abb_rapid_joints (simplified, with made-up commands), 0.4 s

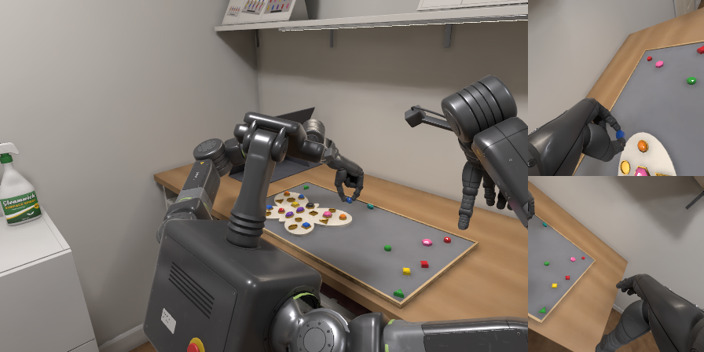R joints 151 60 -68 110 -80 112 -128, 435 -276 245, 0 0 -100, 100 0 0, 96, tips 15 -12 123, 21 106 124, 4 106 125, -13 107 122, -28 104 102. L joints 132 45 -91 97 92 -68 22, 620 152 77, 1 1 -100, -85 53 0, 5, tips 15 -32 124, 16 -60 125, 6 -44 65, -10 -42 58, -22 -41 53. Torso joints 70. Base. Camera -215 -515 561, 58 73 -36, 77 -63 -6
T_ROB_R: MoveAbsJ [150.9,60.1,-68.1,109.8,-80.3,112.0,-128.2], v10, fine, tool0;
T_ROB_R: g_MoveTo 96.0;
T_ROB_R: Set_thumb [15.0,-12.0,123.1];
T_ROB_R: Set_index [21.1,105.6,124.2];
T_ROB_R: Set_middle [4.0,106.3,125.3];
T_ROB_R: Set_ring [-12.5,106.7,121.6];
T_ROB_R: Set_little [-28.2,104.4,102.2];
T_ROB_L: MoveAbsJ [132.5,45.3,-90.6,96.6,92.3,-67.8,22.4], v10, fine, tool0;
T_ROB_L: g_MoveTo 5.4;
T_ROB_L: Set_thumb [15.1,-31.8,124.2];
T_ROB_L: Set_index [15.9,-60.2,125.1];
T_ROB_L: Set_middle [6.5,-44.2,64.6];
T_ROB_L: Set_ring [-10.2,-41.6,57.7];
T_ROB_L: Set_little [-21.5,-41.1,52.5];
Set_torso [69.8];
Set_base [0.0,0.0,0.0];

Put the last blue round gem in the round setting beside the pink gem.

T_ROB_R: MoveAbsJ [150.8,60.1,-68.2,109.8,-80.4,111.9,-128.2], v10, fine, tool0;
T_ROB_L: MoveAbsJ [129.7,53.9,-90.3,101.1,91.8,-66.9,18.7], v150, fine, tool0;
T_ROB_L: g_MoveTo 0.0;
T_ROB_L: Set_thumb [15.4,-37.3,122.8];
T_ROB_L: Set_index [16.2,-55.3,123.4];
T_ROB_L: Set_middle [6.4,-44.2,64.9];
T_ROB_L: Set_ring [-9.9,-41.4,58.2];
T_ROB_L: Set_little [-21.1,-41.2,52.6];
